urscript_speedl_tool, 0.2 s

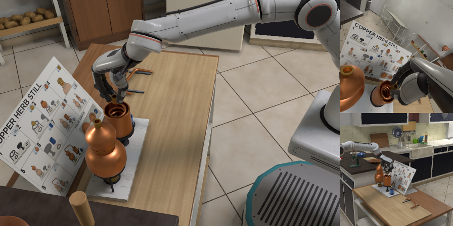R -197 775 824, 0 100 1, -85 -1 53, 11, tips 21 49 176, 34 82 178, 9 80 178, -15 61 79, -31 59 72. Camera 1788, -2 72 69, 100 3 0

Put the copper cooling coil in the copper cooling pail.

speedl(in_tool([0.002, 0.000, 0.040, 0.00, 0.00, 0.00]), a=5)
rq_move(255)
set_thumb([0.000, 0.000, 0.000])
set_index([0.000, 0.000, 0.000])
set_middle([0.000, 0.000, 0.000])
set_ring([0.000, 0.000, 0.000])
set_little([0.000, 0.000, 0.000])
